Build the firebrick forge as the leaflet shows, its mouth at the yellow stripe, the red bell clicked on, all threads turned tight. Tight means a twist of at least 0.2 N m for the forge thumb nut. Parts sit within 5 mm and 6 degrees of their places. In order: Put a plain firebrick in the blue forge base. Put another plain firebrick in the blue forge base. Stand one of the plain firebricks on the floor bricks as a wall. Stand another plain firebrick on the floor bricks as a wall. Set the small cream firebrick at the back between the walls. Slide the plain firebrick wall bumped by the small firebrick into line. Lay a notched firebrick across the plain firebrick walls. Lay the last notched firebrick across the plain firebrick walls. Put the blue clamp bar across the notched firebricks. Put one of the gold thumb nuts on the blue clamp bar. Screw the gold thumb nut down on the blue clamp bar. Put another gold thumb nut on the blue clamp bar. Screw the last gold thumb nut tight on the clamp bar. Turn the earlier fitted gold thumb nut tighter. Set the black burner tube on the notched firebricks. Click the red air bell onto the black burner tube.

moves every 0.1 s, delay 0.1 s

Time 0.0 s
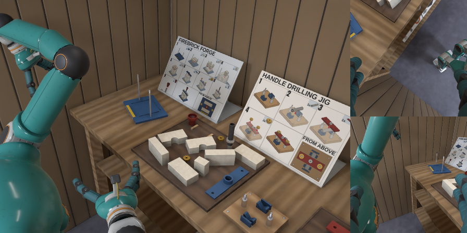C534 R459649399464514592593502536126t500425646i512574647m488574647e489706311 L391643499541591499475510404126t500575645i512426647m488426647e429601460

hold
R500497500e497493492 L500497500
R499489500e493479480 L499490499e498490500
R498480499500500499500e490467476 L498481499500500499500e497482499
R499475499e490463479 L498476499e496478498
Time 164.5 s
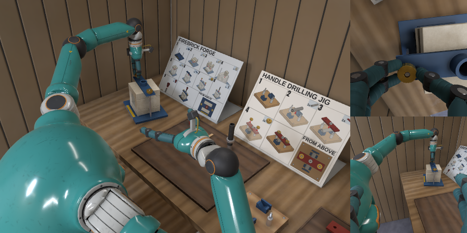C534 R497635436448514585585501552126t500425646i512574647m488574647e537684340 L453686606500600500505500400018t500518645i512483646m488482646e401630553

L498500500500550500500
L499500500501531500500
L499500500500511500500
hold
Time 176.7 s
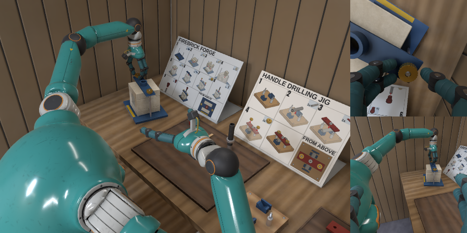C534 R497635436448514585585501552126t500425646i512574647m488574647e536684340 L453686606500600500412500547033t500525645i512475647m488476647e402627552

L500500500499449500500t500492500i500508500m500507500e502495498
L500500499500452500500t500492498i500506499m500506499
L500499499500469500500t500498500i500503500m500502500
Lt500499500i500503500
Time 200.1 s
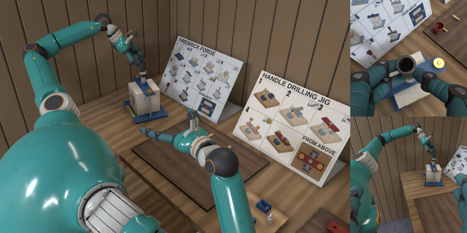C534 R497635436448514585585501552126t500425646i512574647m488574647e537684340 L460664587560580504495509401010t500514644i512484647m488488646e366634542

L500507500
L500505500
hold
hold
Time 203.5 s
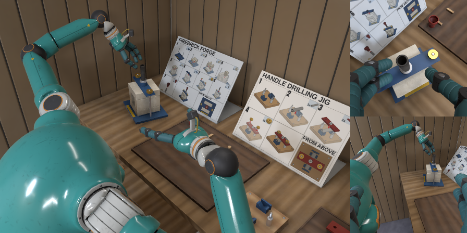C534 R497635436448514585585501552126t500425646i512574647m488574647e537684340 L460658583555584499486508401050t500534646i512467647m488467647e369632544

L543501481500508508500
L542517481500507507500
L539528482500507507500
L537533483500507506500
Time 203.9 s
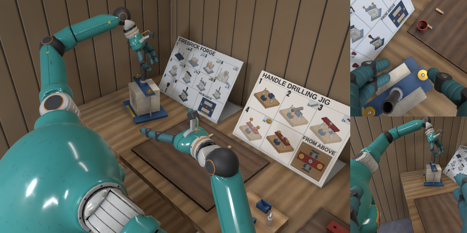C534 R497635436448514585585501552126t500425646i512574647m488574647e537684340 L477664575544590493474505404052t500535645i512466647m488466647e385628549

L536534484500506506500e533496506
L536534484501506506500e536496505
L536534484501506505500
L535535484501505505500
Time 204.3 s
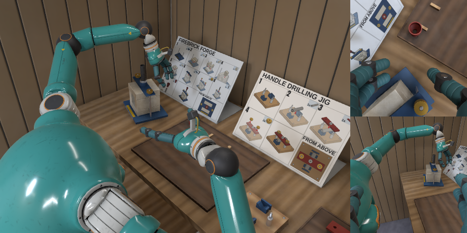C534 R497635436449514585586501552126t500425646i512574647m488574647e536684339 L493679568535593490465503406052t500535645i512466647m488466647e401627552

L535534484501505506500
L536535484501506506500
L534534485501506505500
L530532486501505504500e539508495
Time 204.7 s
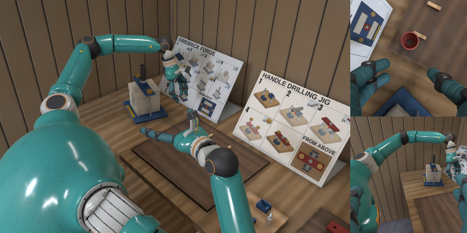C534 R497635436449514585586501552126t500425646i512574647m488574647e536684339 L508694561525596489457501410052t500535645i512466647m488466647e420631552

L523529489501503503500
L517524492501502502500
L511519495501501501500
L506514497
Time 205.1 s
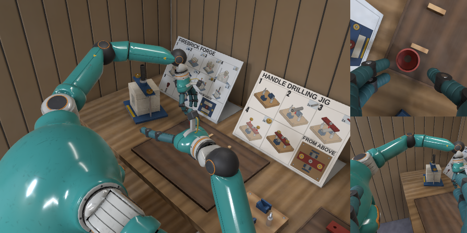C534 R497635436448514585585501552126t500425646i512574647m488574647e537683340 L515705558521597489453500412052t500535645i512466647m488466647e431635550

L502507499
hold
hold
L501507499
L503514498t500496500i500505500m500504500
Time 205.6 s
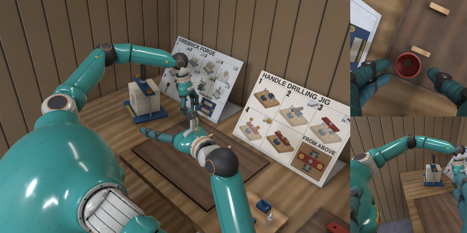C534 R497635436448514585585501552126t500425646i512574647m488574647e537684340 L516707557521597489453500411052t500535645i512466647m488466647e432636550

L503516498t500488500i500512500m500512500
L503513499t500494500i500505500m500505500
L502508499t500492498i500507498m500507498
Lt500483494i500514495m500513496
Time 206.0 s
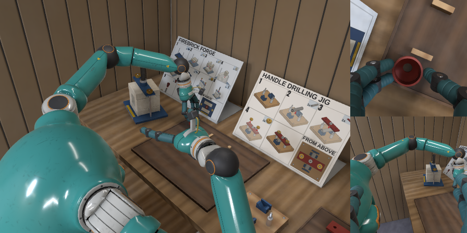C534 R497635436448514585585501552126t500425646i512574647m488574647e537684340 L517713557521597489453500412039t500528646i512472647m488472647e433638550

Lt500473489i500522492m500522493
Lt500472488i500523492m500522492
Lt500471488i500524492m500523492
hold
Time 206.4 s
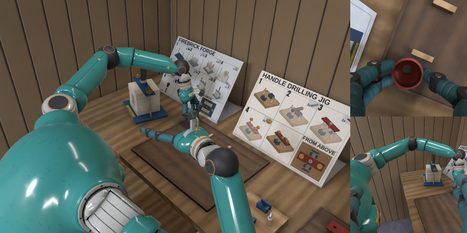C534 R497635436448514585585501552126t500425646i512574647m488574647e537684340 L517713557521597489453500412034t500526644i512474646m488474646e434638550

Lt500477492i500519495m500519495
Lt500481494i500517496m500516496
hold
Li500517495
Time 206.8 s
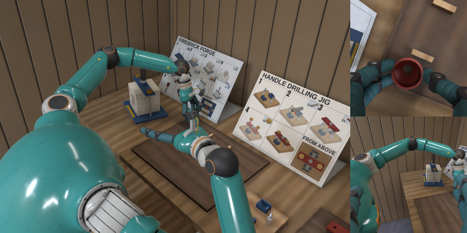C534 R497635436448514585585501552126t500425646i512574647m488574647e537684340 L517713556521597489453500412035t500526645i512474646m488474646e434638550

hold
hold
L500492500
L499483500
L498474501t500478492i500518494m500517495
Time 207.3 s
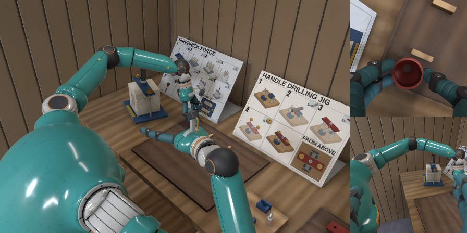C534 R497635436448514585585501552126t500425646i512574647m488574647e537684340 L517711557521597489453500412035t500526645i512474646m488474646e433637550

L494469503500498500500t500480493i500516495m500516496
L486466508500494500500t500477491i500519494m500518494e483481500
L476467513500489500500t500474489i500521493m500521493
L469467516499486500500t500471488i500523492m500523492
